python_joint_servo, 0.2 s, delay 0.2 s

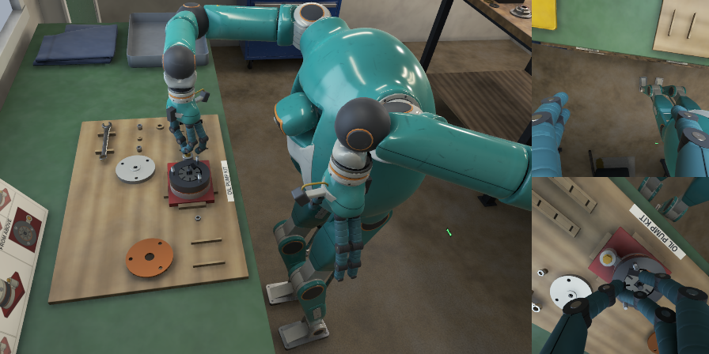R joints 91 42 -63 105 89 -98 -46, 420 -48 127, 0 0 -100, -61 79 0, 5, tips 0 -4 147, 12 31 147, -12 5 145. L joints 95 128 -61 134 -57 96 -59, 233 399 265, 1 0 -100, 0 -100 0, 126, tips 0 75 145, 12 -74 147, -12 -74 147. Torso joints 471. Base. Camera 498 779 822, -25 -67 -69, -96 28 7
right.servo_j([1.589, 0.725, -1.099, 1.831, 1.559, -1.705, -0.803])
right.gripper.move(0.005)
right.move_thumb(0.000, -0.004, 0.147)
right.move_index(0.012, 0.031, 0.147)
right.move_middle(-0.012, 0.005, 0.145)
left.servo_j([1.655, 2.241, -1.062, 2.331, -1.001, 1.682, -1.022])
left.gripper.move(0.126)
left.move_thumb(0.000, 0.075, 0.145)
left.move_index(0.012, -0.074, 0.147)
left.move_middle(-0.012, -0.074, 0.147)
torso.move(0.471)
base.move(0.000, 0.000, 0.000)

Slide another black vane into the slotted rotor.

right.servo_j([1.610, 0.722, -1.118, 1.821, 1.568, -1.691, -0.699])
right.gripper.move(0.000)
right.move_thumb(0.000, 0.003, 0.143)
right.move_index(0.012, 0.031, 0.146)
right.move_middle(-0.012, -0.012, 0.135)
left.servo_j([1.657, 2.244, -1.061, 2.330, -0.999, 1.683, -1.024])
